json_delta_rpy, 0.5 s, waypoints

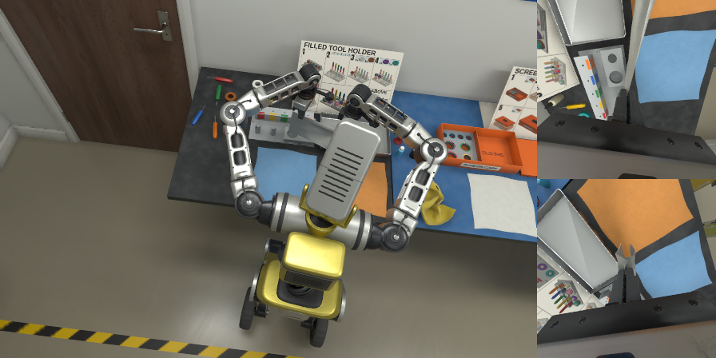R 449 -45 203, 0 0 -100, -97 25 0, 2. L 493 129 202, 0 0 -100, -97 25 0, 2. Base. Camera -487 112 1387, 49 6 -87, 22 -97 6

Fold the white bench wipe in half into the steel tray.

{"right": {"position": {"x": 9.7, "y": -7.6, "z": -1.5}, "rotation": {"roll": -0.4, "pitch": -1.4, "yaw": 0.9}, "grip": 0.00}, "left": {"position": {"x": 6.9, "y": -7.1, "z": -1.5}, "rotation": {"roll": 0.0, "pitch": -1.6, "yaw": 0.9}, "grip": 0.00}}
